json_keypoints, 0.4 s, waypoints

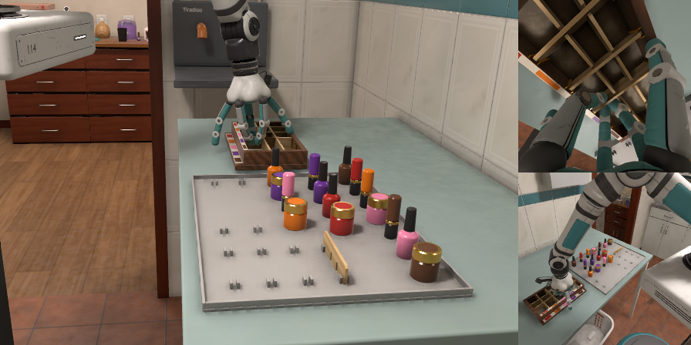R 460 399 45, 15 -3 -99, 22 -97 6, 2, tips 0 -6 145, 91 -30 145, 7 9 148, -6 8 147, -89 -29 145. Base. Camera 569 -847 394, -7 94 -33, 100 9 3
{"arm": {"points": [441.6, 402.2, 164.1, 457.2, 410.0, 44.8, 462.1, 388.3, 46.1], "thumb": [0.0, -6.4, 144.9], "index": [90.9, -29.8, 144.7], "middle": [6.6, 8.6, 147.8], "ring": [-5.5, 8.4, 146.9], "little": [-88.6, -29.2, 145.1]}, "base": [0.0, 0.0, 0.000]}

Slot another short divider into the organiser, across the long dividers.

{"arm": {"points": [441.3, 401.4, 160.2, 456.9, 408.1, 41.0, 461.2, 388.6, 42.2], "thumb": [1.0, 3.5, 138.9], "index": [90.7, -29.9, 144.8], "middle": [1.3, 2.5, 143.6], "ring": [3.3, -2.6, 138.1], "little": [-89.7, -29.4, 145.0]}, "base": [-0.3, 0.6, 0.000]}
